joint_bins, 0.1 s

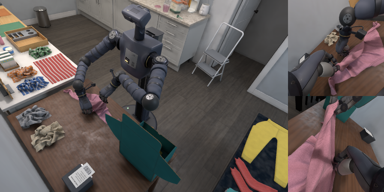R joints 44 28 -59 93 69 -64 -28, 491 -26 15, -3 -1 -100, 21 98 -2, 0, tips 15 40 124, 22 52 126, 5 51 125, -13 47 122, -28 49 109. L joints 87 36 -100 138 41 -83 95, 394 48 148, -1 -5 -100, -97 24 0, 0, tips 17 -49 122, 20 -64 125, 5 -45 124, -13 -51 122, -28 -53 110. Torso joints 698. Base. Camera 877 757 1057, -56 -43 -71, -69 72 11

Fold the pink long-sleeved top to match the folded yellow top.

128 129 128 129 128 128 128 1 128 128 128 128 128 128 128 128 128 128 128 128 128 128 128 128 128 128 128 128 128 128 0 128 128 128 128 128 128 128 128 128 128 128 128 128 128 128 128 128 128 128
